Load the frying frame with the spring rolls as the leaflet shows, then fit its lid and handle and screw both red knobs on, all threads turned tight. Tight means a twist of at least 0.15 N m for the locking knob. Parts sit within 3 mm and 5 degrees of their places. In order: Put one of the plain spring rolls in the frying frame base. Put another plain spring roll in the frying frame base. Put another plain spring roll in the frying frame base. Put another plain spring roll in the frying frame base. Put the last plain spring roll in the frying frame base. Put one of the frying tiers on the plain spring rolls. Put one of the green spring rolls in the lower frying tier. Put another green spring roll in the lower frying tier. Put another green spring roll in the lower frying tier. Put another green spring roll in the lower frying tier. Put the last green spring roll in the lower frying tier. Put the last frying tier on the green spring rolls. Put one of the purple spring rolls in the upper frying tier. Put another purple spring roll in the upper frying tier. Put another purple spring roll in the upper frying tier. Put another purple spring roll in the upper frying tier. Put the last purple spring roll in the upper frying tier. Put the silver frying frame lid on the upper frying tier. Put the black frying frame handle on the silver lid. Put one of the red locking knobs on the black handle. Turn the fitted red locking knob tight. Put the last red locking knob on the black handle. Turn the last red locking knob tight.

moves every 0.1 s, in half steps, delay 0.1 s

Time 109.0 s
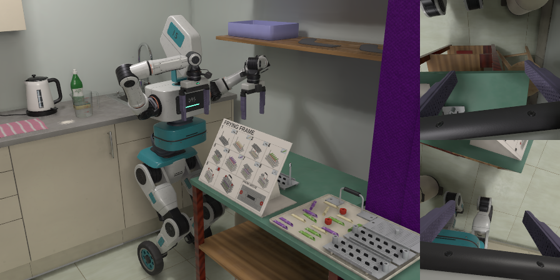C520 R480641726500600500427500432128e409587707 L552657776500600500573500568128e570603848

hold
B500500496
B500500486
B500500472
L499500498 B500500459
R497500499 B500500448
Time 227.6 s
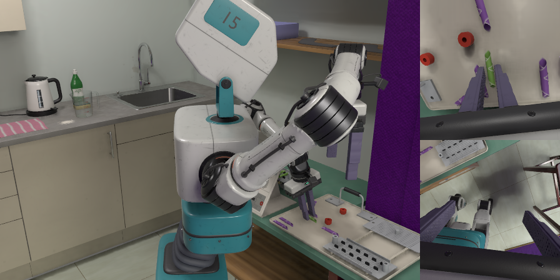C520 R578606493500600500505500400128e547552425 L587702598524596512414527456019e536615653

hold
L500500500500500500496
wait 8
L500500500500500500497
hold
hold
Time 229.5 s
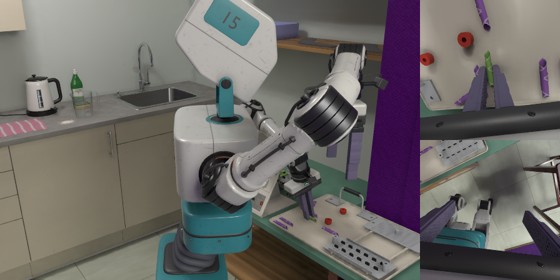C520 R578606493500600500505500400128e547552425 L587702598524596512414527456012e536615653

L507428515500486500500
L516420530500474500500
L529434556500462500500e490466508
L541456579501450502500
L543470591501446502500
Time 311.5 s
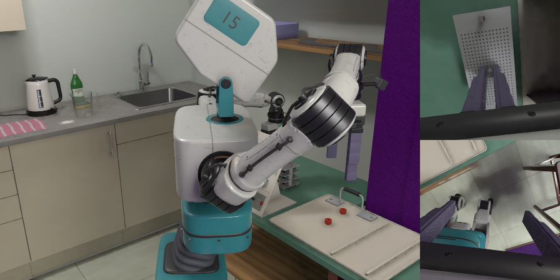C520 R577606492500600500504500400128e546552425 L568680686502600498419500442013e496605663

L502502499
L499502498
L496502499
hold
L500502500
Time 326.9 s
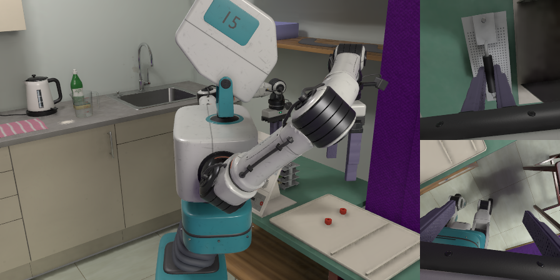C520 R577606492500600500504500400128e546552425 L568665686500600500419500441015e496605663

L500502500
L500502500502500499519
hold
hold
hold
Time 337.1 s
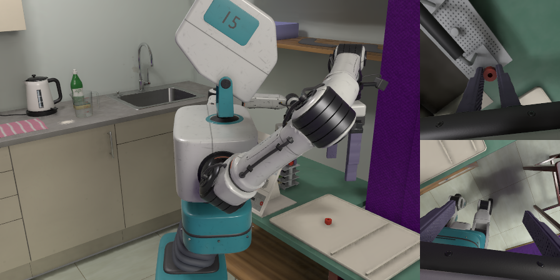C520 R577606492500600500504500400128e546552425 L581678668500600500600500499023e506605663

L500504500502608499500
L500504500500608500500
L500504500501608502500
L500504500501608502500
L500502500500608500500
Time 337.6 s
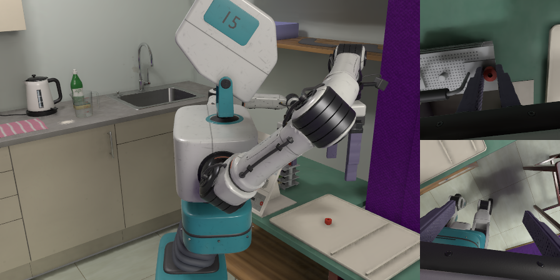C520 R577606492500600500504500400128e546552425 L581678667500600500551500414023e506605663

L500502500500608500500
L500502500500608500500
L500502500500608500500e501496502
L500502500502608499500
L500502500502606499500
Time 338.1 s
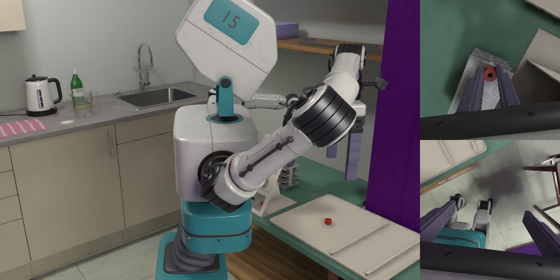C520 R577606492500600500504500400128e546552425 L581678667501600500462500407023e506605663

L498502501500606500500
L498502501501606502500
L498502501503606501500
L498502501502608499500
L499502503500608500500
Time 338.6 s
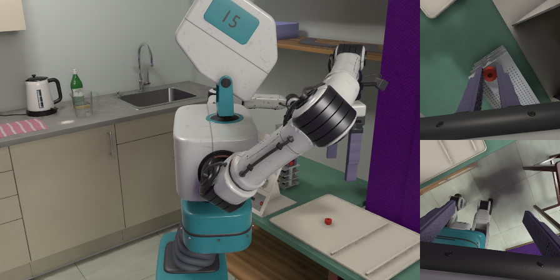C520 R577606492500600500504500400128e546552424 L581678667501600500400501494023e506605663

L499502503501606502500
L499502503500606500500
L501502502500606500500
L501502502502606499500
L501502502502600499500
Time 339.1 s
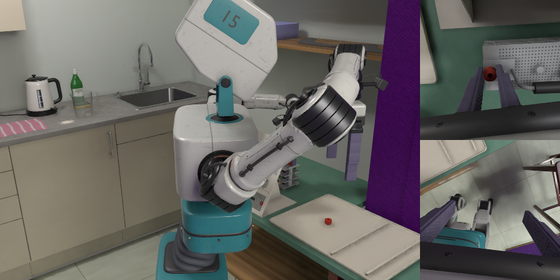C520 R577606492500600500504500400128e546552424 L581678667500600500443501582023e506605663

L501502502502562499500
hold
L501500502500502500500
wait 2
L500500500500500500510
L500500500500500500508
hold
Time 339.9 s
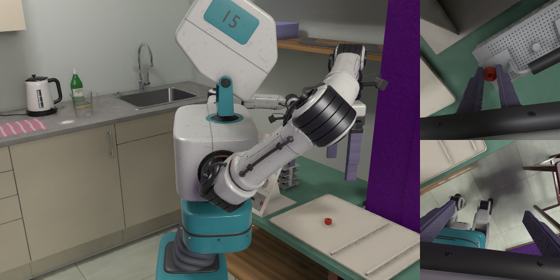C520 R577606492500600500504500400128e546552425 L581678667501600500477500597023e506605663

hold
hold
hold
L500500500500492500500
L500500500500454500500
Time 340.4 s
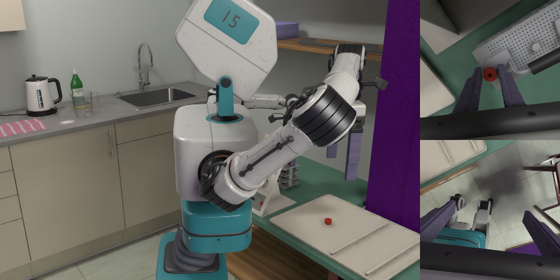C520 R577606492500600500504500400128e546552425 L581678667501600500477500597031e506605663

L500500500500414500500
L500500500500398500500
L502502499498394501500
L502502499498392501500
L500500500500392500500
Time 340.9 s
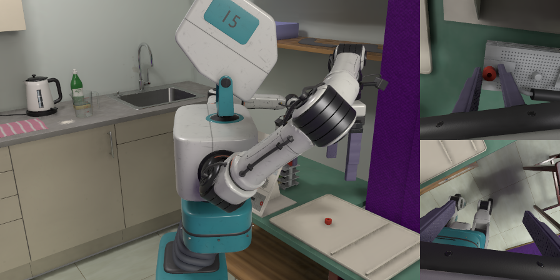C520 R577606492500600500504500400128e546552425 L581678667500600500417500556031e506605663

L500500500500394500500
L500500500500394500500
L500500500500392500500
L500500500499392498500
L500500500499394498500
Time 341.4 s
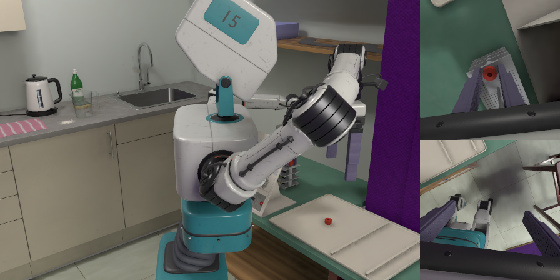C520 R577606492500600500504500400128e546552425 L581678667500600500410500457031e506605663

L500500500500394500500
L500500500500392500500
L500500500500392500500
L500500500500394500500
L500500500499394498500
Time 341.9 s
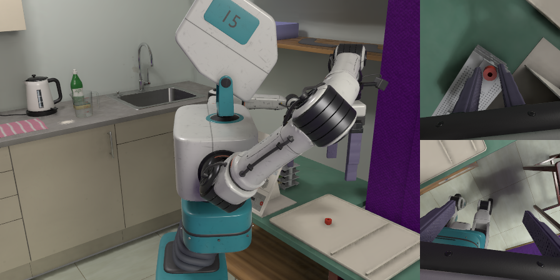C520 R577606492500600500504500400128e546552425 L581678667500600500490500401031e506606663

L500500500499392498500
L500500500498392501500
L502500499498394501500
L502500499500394500500
L500500500500392500500
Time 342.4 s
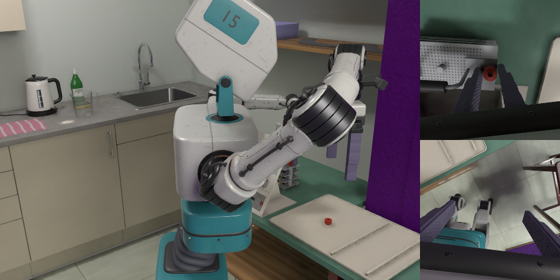C520 R577606492500600500504500400128e546552425 L581678667500600500580500440031e506606663

L498500501500392500500
L500500500500394500500
L500500500500394500500
L500500500500392500500
L500500500500392500500
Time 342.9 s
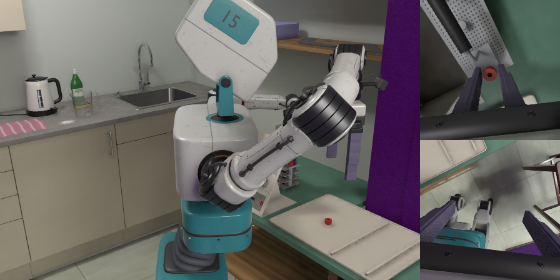C520 R577606492500600500504500400128e546552425 L581678667501600500593499537031e506606663

L500500500498394501500
L500500500498400501487
Re500500500 L500500500500438500500e502492499
L500500500500480500500
hold
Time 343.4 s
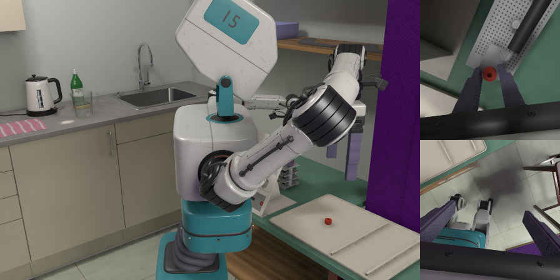C520 R577606492500600500504500400128e546552425 L581678667500600500531500595031e506605663

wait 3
L500502500500500500492
hold
hold
L500502500500546500500
L500502500500590500500
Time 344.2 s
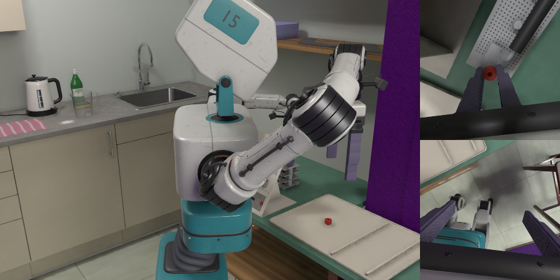C520 R577606492500600500504500400128e546552425 L581678667500600500529500596024e506605663

L501502502502606499500
L501502502502606499500
L501502502502606499500
L501502502502608499500
L501500502502608499500
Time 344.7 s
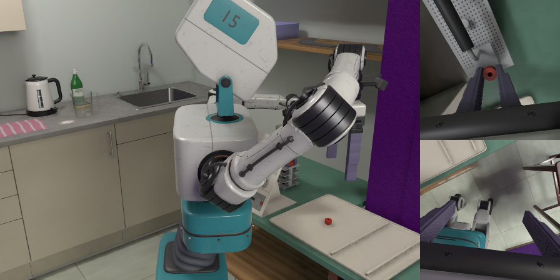C520 R577606492500600500504500400128e546552424 L581678667500600500598500522024e506605663

L501500502502606499500
L501500502500606500500
L501500502500606500500
L501500502502608499500
L501500502502608499500
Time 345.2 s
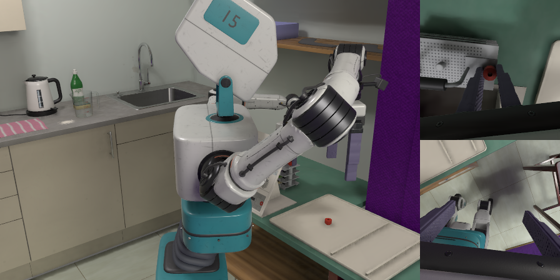C520 R577606492500600500504500400128e546552424 L581678667500600500569500428024e506605663

L501500502500606500500
L501500502500606500500
L501500502500606500500
L503500501500606500500
L502500499500608500500
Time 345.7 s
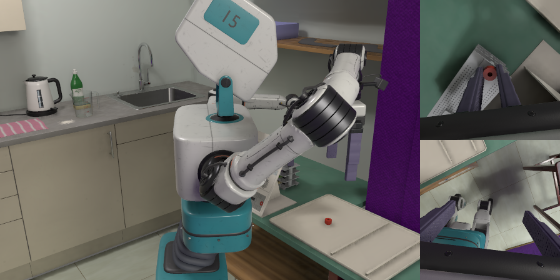C520 R577606492500600500504500400128e546552424 L581678667500600500474500403023e506606663

L500500500500608500500
L500500500502606499500
L500500500502606499500
L500500500500608500500
L500500500500608500500
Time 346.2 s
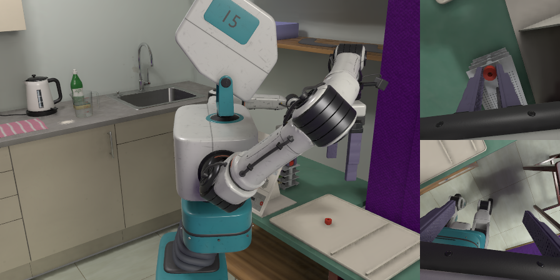C520 R577606492500600500504500400128e546552425 L581678667500600500407500462023e506606663

L500500500500606500500
L500500500500606500500
L500500500500608500500
L500500500500608500500
L500500500502606499500
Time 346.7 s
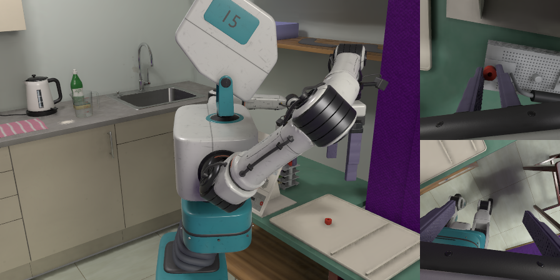C520 R577606492500600500504500400128e546552424 L581678667500600500427500568023e506606663

L500500500502598499510
L500500500500562500508
L500500500500522500500
hold
hold
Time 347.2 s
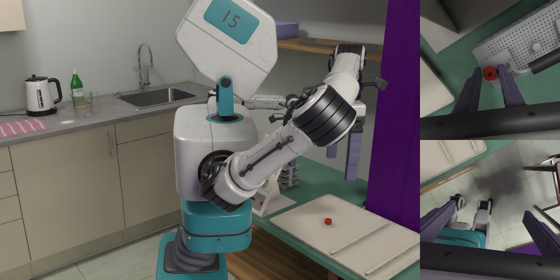C520 R577606492500600500504500400128e546552424 L581678667501600500476500597031e506606663

hold
L500500500500454500500
L500500500500408500500
L500500500500394500500
L500500500498394501500
L500500500498392501500
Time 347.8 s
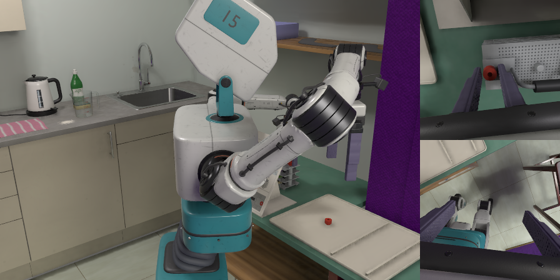C520 R577606492500600500504500400128e546552424 L581678667501600501429500570031e506606663

L500500500500392500500
L500500500500394500500
L500500500500394500500
L500500500499392498500
L500500500499392498500
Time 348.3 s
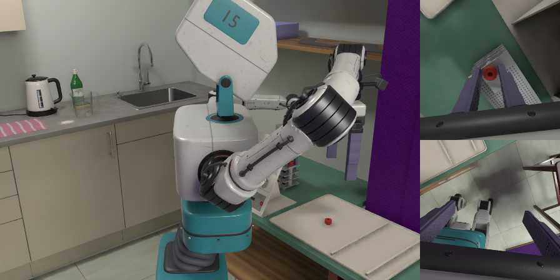C520 R577606492500600500504500400128e546552424 L581678667500600500403500476031e507606663

L500498500500392500500
L500500500500394500500
L500500500500394500500
L500500500499392498500
L500500500499392498500
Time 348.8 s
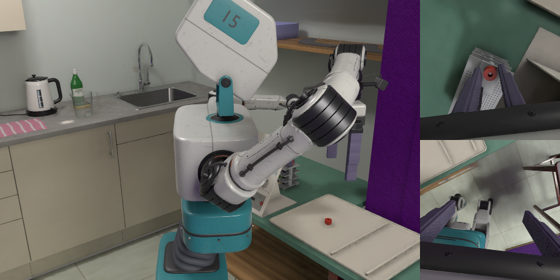C520 R577606492500600500504500400128e546552424 L581678667500600500471500404031e506606663

L500500500500394500500
L500500500498394501500
L500500500498392501500
L500500500500392500500
L500500500500394500500
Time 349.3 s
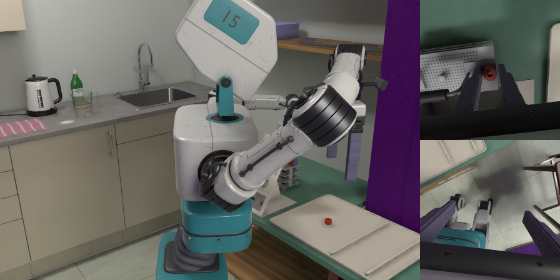C520 R577606492500600500504500400128e546552424 L581678667500600500567500426031e506607663

L500500500500394500500
L500500500500392500500
L500500500500392500500
L500500500500394500500
L500500500500394500500
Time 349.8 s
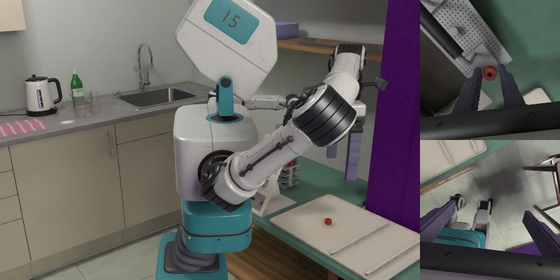C520 R577606492500600500504500400128e546552424 L581678667500600500598500519031e506607663

L500500500500392500500
L500500500500392500500
L500500500500400500500
L500500500500440500500
L500500500500480500500
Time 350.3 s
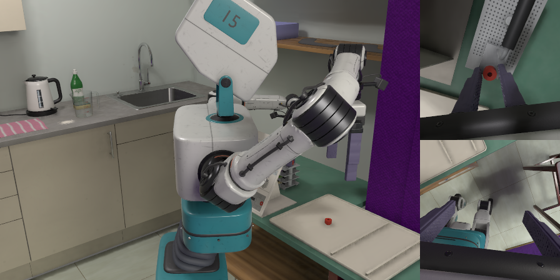C520 R577606492500600500504500400128e546552424 L581678667500600501536499593031e506607663

hold
L500500500498500501486
hold
hold
hold
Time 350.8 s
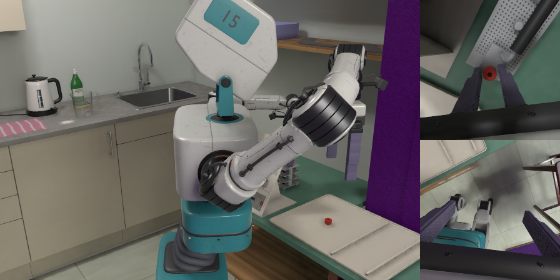C520 R577606492500600500504500400128e546552424 L581678667500600500527500596031e506607663

hold
hold
L500500500502500499491
hold
hold
L500500500500546500500
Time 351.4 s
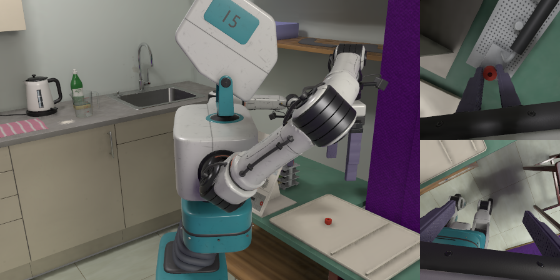C520 R577606492500600500504500400128e546552424 L581678667500600500527500596024e506607663

L500500500500592500500
L500500500500606500500
L500500500500606500500
L500500500500608500500
L500500500500608500500
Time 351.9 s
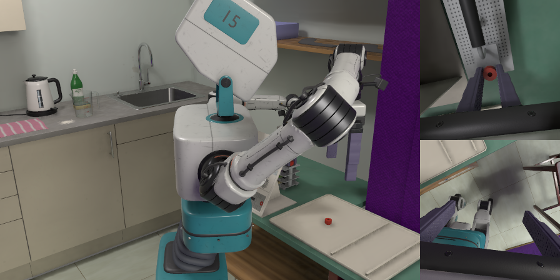C520 R577606492500600500504500400128e546552424 L581678667500600500591500542024e506607663

L500500500500606500500
L500500500502606499500
L500500500502608499500
L500500500500608500500
L500498500500608500500
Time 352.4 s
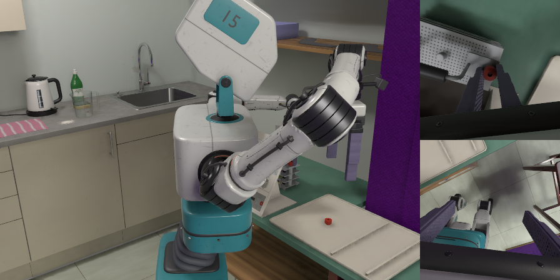C520 R577606492500600500504500400128e546552424 L581678667500600500583500444024e506607663

L500498500500608500500
L500498500500606500500
L500498500500606500500
L500498500500608500500
L500498500500608500500
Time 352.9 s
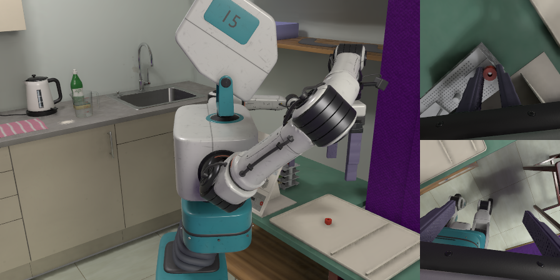C520 R577606492500600500504500400128e546552424 L581678667500600500495500400024e506607663

L500498500502606499500
L500498500502606499500
L500498500500608500500
L500498500500608500500
L500498500502608499500
